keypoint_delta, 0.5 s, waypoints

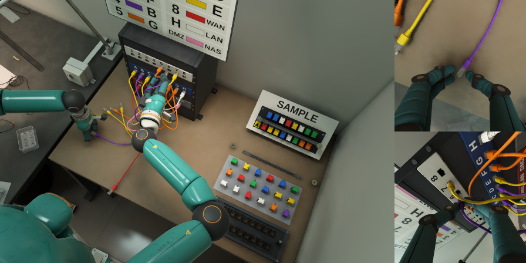R -85 875 607, 16 10 98, -56 83 0, 12, tips 0 -6 145, 12 12 143, -12 33 147. L -372 1154 545, -1 100 0, 4 0 -100, 19, tips 0 19 145, 12 -17 146, -12 -18 147. Base. Camera 1171, 3 90 43, 100 -3 0

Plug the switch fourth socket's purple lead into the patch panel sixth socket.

R526481501447544501460523493t500514493i500478488m500499500 L500503500499499494499500503t500500500i500498501m500501500 B500500500
